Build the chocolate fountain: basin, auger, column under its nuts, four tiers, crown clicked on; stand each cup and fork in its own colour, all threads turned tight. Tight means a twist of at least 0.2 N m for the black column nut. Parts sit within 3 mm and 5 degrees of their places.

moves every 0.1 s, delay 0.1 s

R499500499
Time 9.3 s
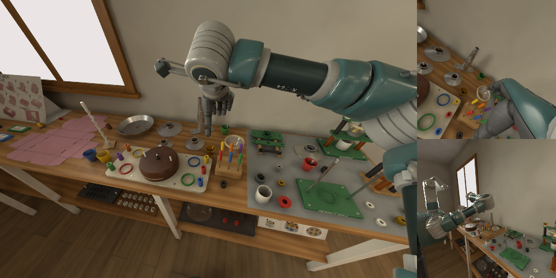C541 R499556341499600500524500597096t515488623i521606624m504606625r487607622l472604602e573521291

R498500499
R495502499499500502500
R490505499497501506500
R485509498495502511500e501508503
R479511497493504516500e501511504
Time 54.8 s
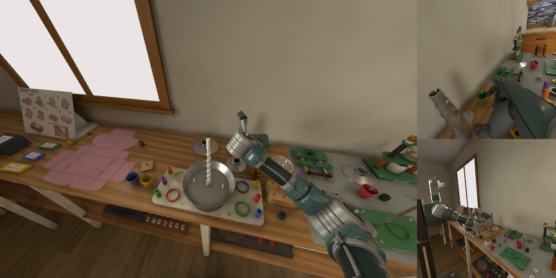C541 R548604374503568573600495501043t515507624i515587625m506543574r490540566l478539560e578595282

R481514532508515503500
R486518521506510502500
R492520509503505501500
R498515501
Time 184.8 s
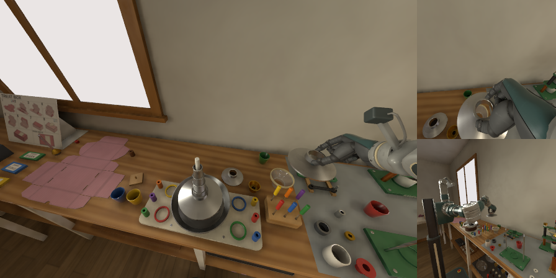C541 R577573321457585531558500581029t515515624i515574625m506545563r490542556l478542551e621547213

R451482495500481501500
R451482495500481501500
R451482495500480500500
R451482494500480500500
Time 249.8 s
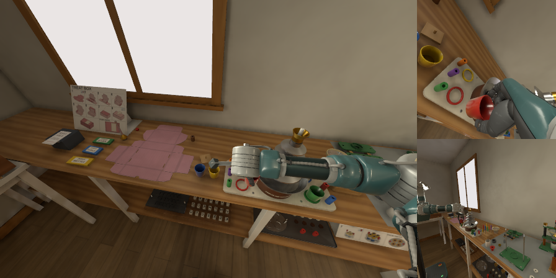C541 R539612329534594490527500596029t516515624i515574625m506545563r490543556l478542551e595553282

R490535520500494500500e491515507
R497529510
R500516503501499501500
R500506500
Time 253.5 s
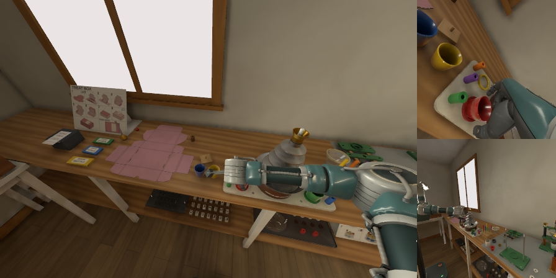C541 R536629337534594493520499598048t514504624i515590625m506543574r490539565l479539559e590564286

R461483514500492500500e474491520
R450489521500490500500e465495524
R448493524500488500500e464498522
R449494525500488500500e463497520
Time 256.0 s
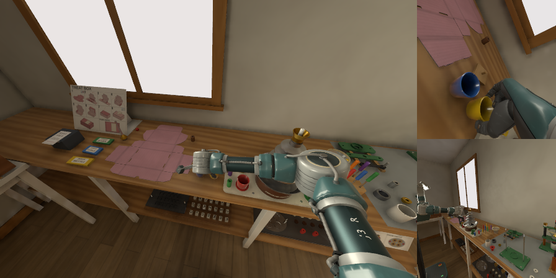C541 R504635353534594502495500600031t515514624i515577625m506543573r490540565l479539559e565568299

R500498499t500511499m500500497r500500497l501501497
R500489499t500512499i501487498m500500497r500500497e502491501
R502478500m500500497l500500498
R511470504m500500497r500500497l500500498
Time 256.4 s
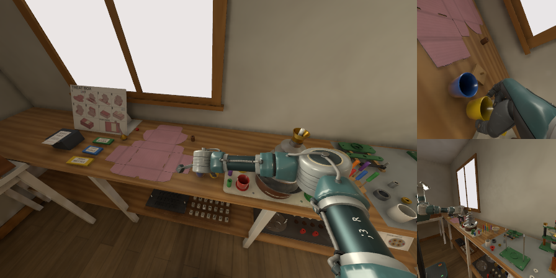C541 R504632353534594502495500600030t515515624i515576626m506544569r490540561l479540556e565566299

R523467508
R535469510t500513498m500500497r500501497l500501498
R541474510e532482486
R546485509m500500497r500501498l500501498e533488483
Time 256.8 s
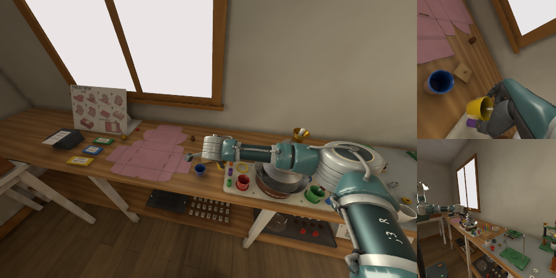C541 R515620356534594502495500600030t515515624i515576625m506544566r490541558l478541553e573559297

R549497508e534493480
R549508508
R544514508t500512499m500501499r500501499l500501499
R529520505
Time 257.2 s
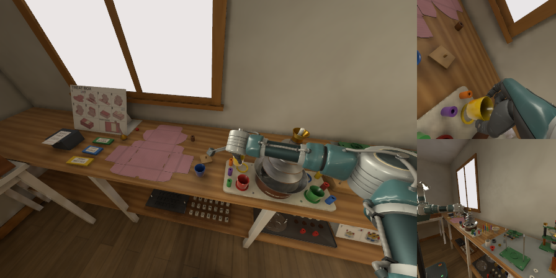C541 R535619360534594502495500600030t515515624i515576625m506544564r490541557l478541552e586556290

R512522502
R502515500r499501499
hold
hold
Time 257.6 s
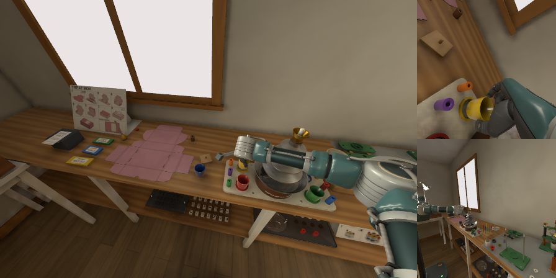C541 R540627361534594502495500600031t515514624i515576625m506544563r490542556l478542551e590560286

hold
R498506500
R498513501
R498515501
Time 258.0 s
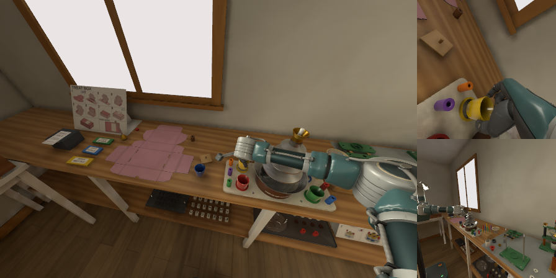C541 R540629361534594502495500600031t515514624i515576625m506544563r490543556l478542551e589562287

R499511500e498504501
R499506499e498502501
hold
hold
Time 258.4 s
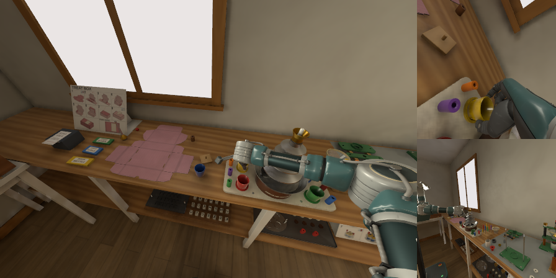C541 R540632362534594502495500600031t515515624i515576625m506544563r490543556l478542551e589563287

hold
Rt501510499i501491499
Rt500503500i500497500
Rt500499500i500501500
Rt500499500i500501500
Rt500498500i500502500
R499500499t500498500i500502500
Rt500495500i500506500m500500502r500499501l500499501
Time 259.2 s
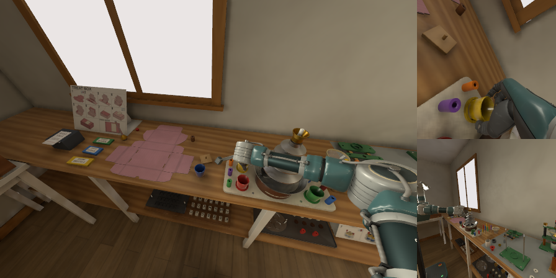C541 R540633362534594502495500600033t514513624i515578626m506544563r490543556l478542551e589563287

Rt500490500i500511500m500499506r501497503
Rt501493500m500498507r500498506l500498503
Rm500499507l501498506
R499498499m500500505r500500503l501499504
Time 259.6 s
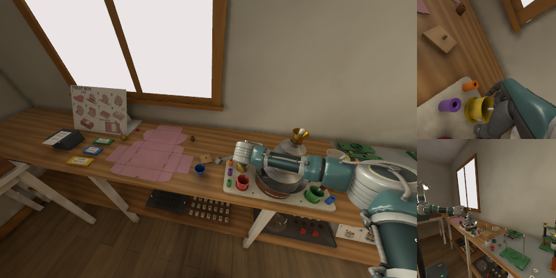C541 R540633362534594502495500600046t514504625i515588626m506543568r490540559l478541553e589563287

R499489499r500500502l501500503
R495480499m500501502r500500502l500500502
R481478498500500503500r500500502l500500502
R464483496500499507500r500500502e489495509
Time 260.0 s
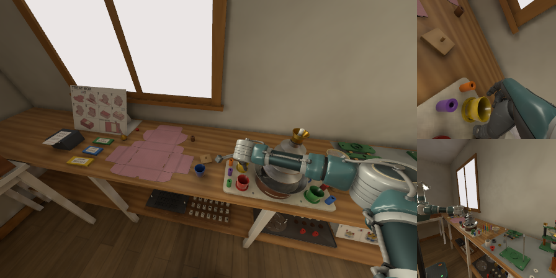C541 R539628361534594502495500600048t515504624i515589626m506544574r490540563l478540558e588561287

R453489494500499509500r500500502l501500501e484498512
R449492493499500509500r500500502
R448494493499500509500
R448495493499500510500
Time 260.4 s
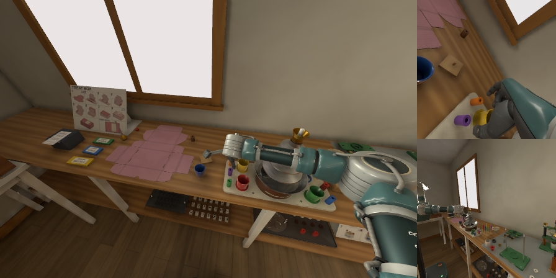C541 R523624360524597502494500600048t515504624i515589626m506544574r490540565l479540559e583560291

R448496492499500510500e477507512
R448496492499500510500e475506512
R448497493500500510500e475506511
R452499493500500509500
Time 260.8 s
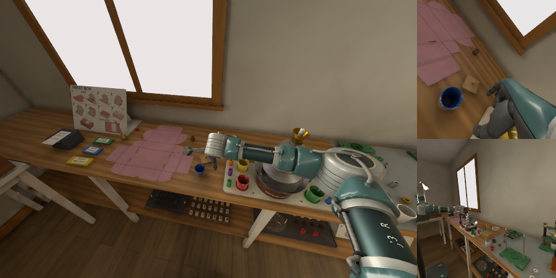C541 R501622357510600500494500600048t515504624i515589626m506544574r490540566l479540559e573563296

R467507495500500506500
R483515497
R495514499500500501500
hold
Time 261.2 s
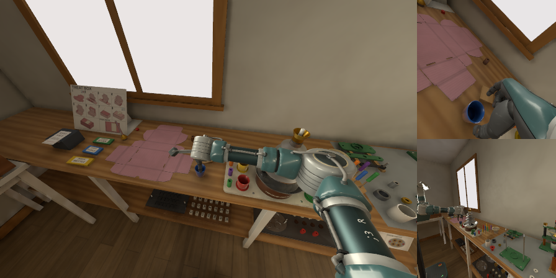C541 R487625355501600500494500600048t515504624i515589626m506544574r490540566l479540559e566567299

hold
hold
R499508498t500502500i501499500
R499516498t500504500i501496500
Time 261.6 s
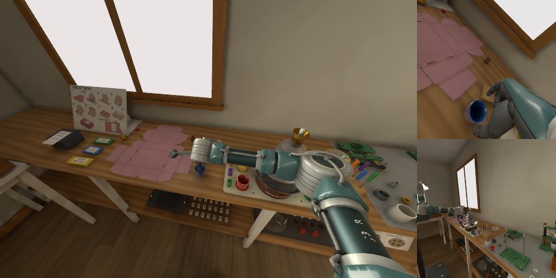C541 R487626355500600500494500600048t515504624i515589626m506544574r490540566l479540559e566568299

R499519498t500504500i500496500
R499516499t500504500i500496500
R499513499t500504500i500496500
R499508499t500504500i500496500
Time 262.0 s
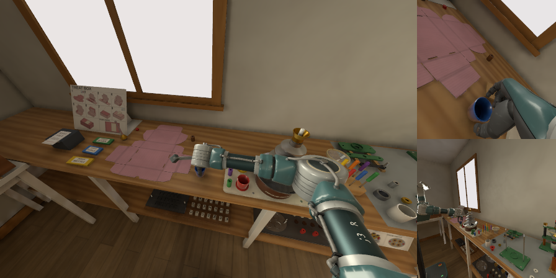C541 R487634355501600500494500600041t515508624i515585626m506544574r490540566l479540559e565573298

R499504499t500504500i500496500
Rt500504500i500495500
Ri500495500
Rt500503500i500495500
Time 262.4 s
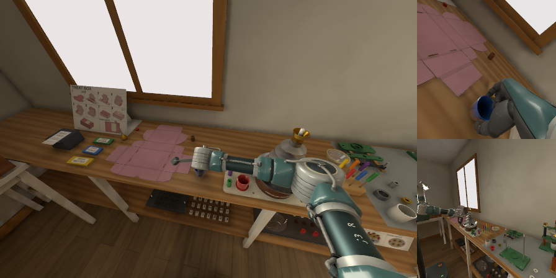C541 R487636355500600500494500600034t515512624i515580626m506544574r490540566l479540559e565574298

Rt500504500i500499500
Rt500503500i500497500
Rt500507499i500492499m500500498r500501498l500500499
Rt501510499i501487498m500500497r500500497l500500497
R499497499m500500497
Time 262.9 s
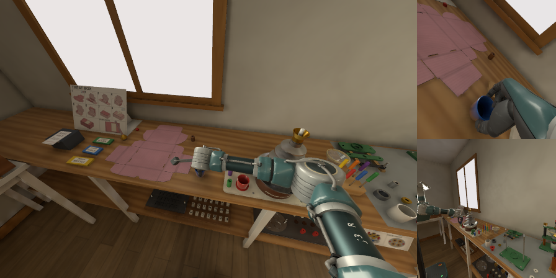C541 R487635355500600500494500600031t515514625i515577626m506544574r490540566l479540559e565574298

R500488499t501513498i502487498m500500497r500500497e501491502
R504478500t500513498m500500497r500500497l501501498
R517472503i501488498m500500497l501501498
R532471505m500500497r500500497l501501498
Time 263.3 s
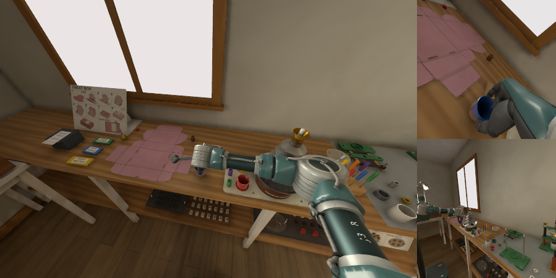C541 R487631355501600500494500600030t516515624i515576625m506544569r490540562l479540556e566571298

R543471506m500500497l500500498
R546471507e536479485
R547471508m500500497r500501497l500500498
R546471509
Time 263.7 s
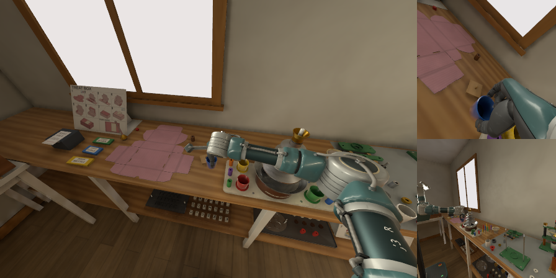C541 R503619357500600500494500600030t515515624i515576625m506544566r490540559l479540553e579564294

R546472509
R546473509m500501499r500501499l500501499
R547473510
R547474511e522485481
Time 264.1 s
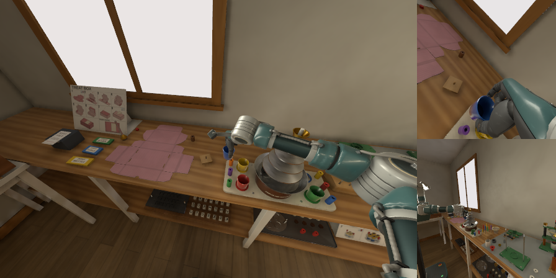C541 R525607362500600500494500600030t515515624i515576625m506545563r490541557l478541552e593556284

R547474511r499502499
R548475511
R548477512
R549479512
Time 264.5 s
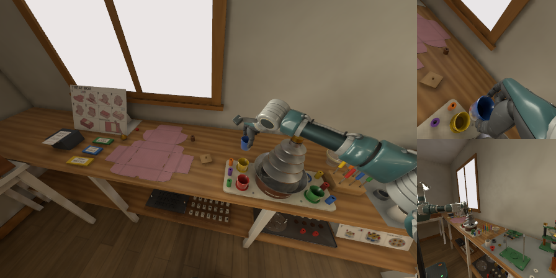C541 R542597366500600500494500600030t515515624i515576625m506545563r490543556l478542551e599552278

R550482510
R552485508
R553491503e511498486
R553497498e512500484
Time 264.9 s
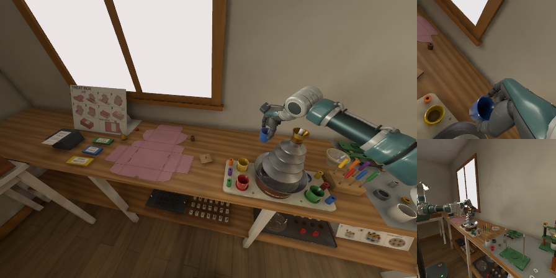C541 R564590371500600499494501600030t515515624i515576625m506545563r490543556l478542551e604550273

R552503490e515504478
R550509483e516507475
R547514478e516508473
R545519475e516508469
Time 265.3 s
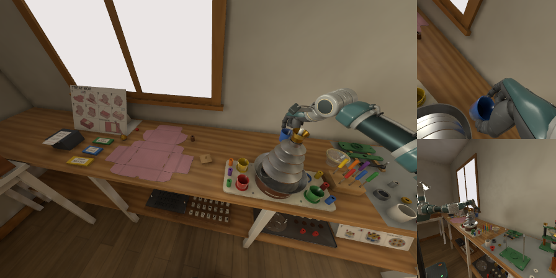C541 R585591368499600500494500600030t515515624i515576625m506545563r490543556l478542551e610551264

R541524474
R538528474
R532535475
R528540477
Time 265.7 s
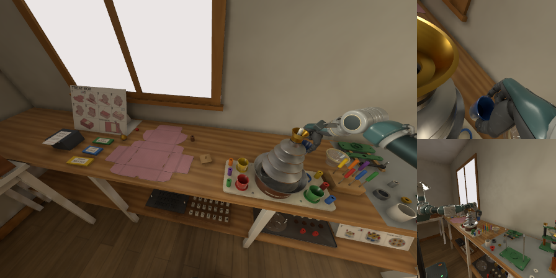C541 R603601358499600500494500600030t515515624i515576625m506545563r490543556l478542551e616555251

R520544479
R514545481
R506540486
R502530493
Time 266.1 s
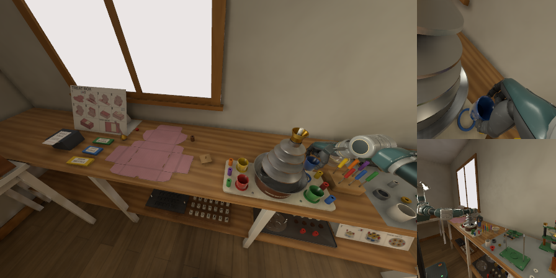C541 R613619349499600500494500600030t515515624i515576625m506545563r490543556l478542551e618561243

R499516498
hold
hold
hold
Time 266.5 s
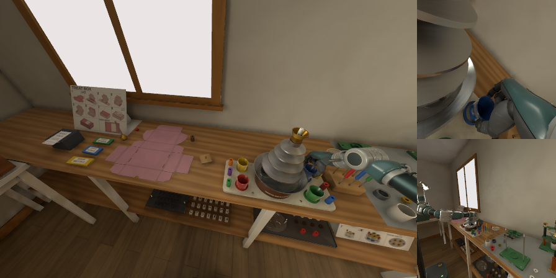C541 R614627347499600500494500600030t515515624i515576625m506545563r490543556l478542551e618564242

hold
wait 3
R497505499
R496511499500500499500e499501503
R497514499
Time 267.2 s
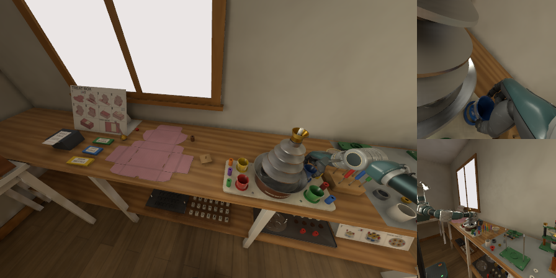C541 R613629348499600500494500600030t515515624i515576625m506545563r490543556l478542551e618564242

R499510499
R499506498
hold
hold
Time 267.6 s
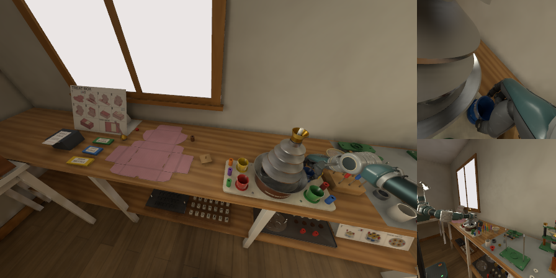C541 R613632347500600500494500600030t515515624i515576625m506545563r490543556l478542551e617565243

hold
hold
R498500499t499512498i502487498
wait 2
Rt500506499i500494499
R499500499t501500500i499500500
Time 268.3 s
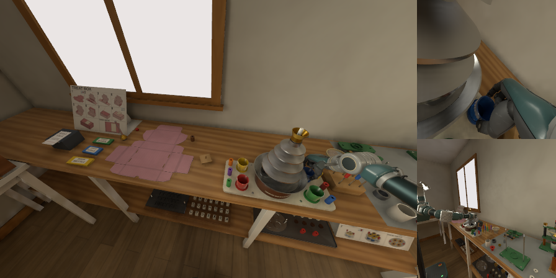C541 R613633347500600500494500600030t514515624i516576625m506545563r490543556l478542551e617565243

Rt501499500i500501500
Rt501498500i500501500
Ri500502500
Rt500497500i500502500
Rt500492500i500509500m500499504r500498504l500498502
Rt500491500i500510500m500500506r500499503l501498503
Ri500508500m500500506r500498507l501498506
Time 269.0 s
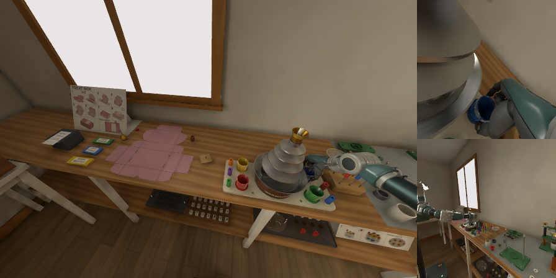C541 R613633347500600499494501600041t514508624i515584626m506544565r490542558l478541552e617565243

Rm500500506r500500504
Rm500499505r500500504
Rm500499504r500500502l500500502
R499494499r500500502l500500502
